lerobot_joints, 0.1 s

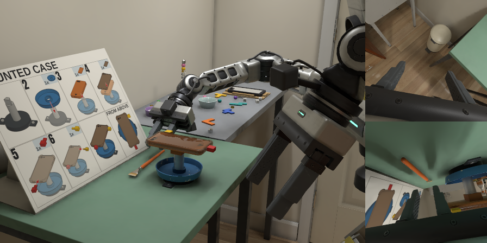R joints 97 68 -103 101 -48 34 -49, 524 -201 849, 45 73 -52, -85 53 0, 28. L joints 101 81 -55 123 -87 105 46, 370 351 1000, 53 5 -85, 9 -100 0, 82. Torso joints 224. Base. Camera 504 858 1265, -4 -95 -32, -100 4 2
{"right_j1.pos": 97.3, "right_j2.pos": 67.9, "right_j3.pos": -102.9, "right_j4.pos": 101.2, "right_j5.pos": -48.0, "right_j6.pos": 34.3, "right_j7.pos": -49.0, "right_grip.pos": 25, "left_j1.pos": 101.1, "left_j2.pos": 81.1, "left_j3.pos": -55.2, "left_j4.pos": 123.5, "left_j5.pos": -86.9, "left_j6.pos": 105.3, "left_j7.pos": 46.0, "left_grip.pos": 75, "t1.pos": 223.9, "forward.pos": 0.0, "left.pos": 0.0, "turn_left.pos": 0.0}

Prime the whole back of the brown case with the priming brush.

{"right_j1.pos": 96.2, "right_j2.pos": 65.2, "right_j3.pos": -103.1, "right_j4.pos": 100.1, "right_j5.pos": -48.5, "right_j6.pos": 32.3, "right_j7.pos": -48.4, "right_grip.pos": 25, "left_j1.pos": 101.1, "left_j2.pos": 81.0, "left_j3.pos": -55.2, "left_j4.pos": 123.5, "left_j5.pos": -86.8, "left_j6.pos": 105.3, "left_j7.pos": 46.0, "left_grip.pos": 75, "t1.pos": 224.0, "forward.pos": -0.1, "left.pos": 0.0, "turn_left.pos": 0.0}
